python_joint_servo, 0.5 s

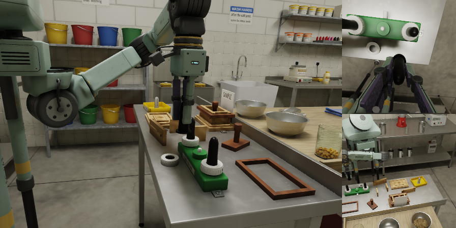R joints -21 116 65 109 -123 -102 -93, 519 -262 1057, 0 0 -100, -8 -100 0, 22. Torso joints 618. Base. Camera 278 -715 1193, 40 88 -26, 91 -40 4
arm.servo_j([-0.375, 2.021, 1.136, 1.905, -2.152, -1.785, -1.615])
arm.gripper.move(0.022)
torso.move(0.618)
base.move(0.000, 0.000, 0.000)

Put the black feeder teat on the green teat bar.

arm.servo_j([-0.467, 1.945, 1.160, 1.815, -2.052, -1.845, -1.413])
arm.gripper.move(0.020)
